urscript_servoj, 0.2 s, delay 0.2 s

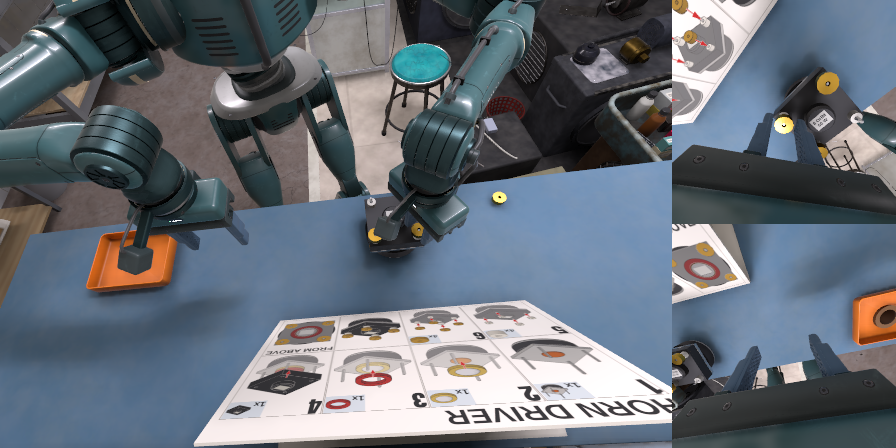R joints 103 47 -93 110 -80 94 -97, 426 -189 163, 0 -1 -100, -36 -93 1, 68. L joints 83 25 -80 82 82 -96 -25, 523 106 91, 1 0 -100, -99 -16 -1, 31. Torso joints 386. Base. Camera 705 -56 587, -45 8 -89, 41 90 -13
servoj([1.7927, 0.8266, -1.6162, 1.9152, -1.3969, 1.6370, -1.6874]) # right
rq_move(98) # right
servoj([1.4505, 0.4350, -1.3937, 1.4268, 1.4379, -1.6779, -0.4372]) # left
rq_move(184) # left
set_torso([0.386])
set_base([0.000, 0.000, 0.0000])

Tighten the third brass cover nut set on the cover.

servoj([1.4309, 0.4295, -1.3643, 1.4206, 1.4216, -1.6984, 0.5154]) # left
